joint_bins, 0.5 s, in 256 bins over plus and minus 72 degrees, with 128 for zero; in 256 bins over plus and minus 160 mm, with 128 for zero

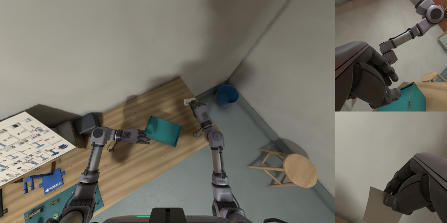R joints -11 3 110 87 -22 -81, 519 -144 190, 79 34 -51, 47 20 86, 0, tips 15 41 124, 21 52 125, 5 52 124, -12 43 55, -28 40 51. L joints -10 21 109 103 -89 -82, 299 121 151, -6 -70 -71, 6 71 -70, 12, tips 15 -33 124, 22 -60 126, 5 -60 126, -11 -40 66, -27 -38 59. Torso joints 684. Base. Head 0 69. Camera 216 -1 851, 36 0 -93, 0 -100 0

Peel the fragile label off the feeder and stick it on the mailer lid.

128 128 128 128 128 128 0 128 128 128 128 128 128 128 128 128 128 128 128 128 128 128 128 127 128 128 128 128 33 128 128 128 128 128 128 128 128 128 128 128 128 128 128 128 128 128 129 128 128 128
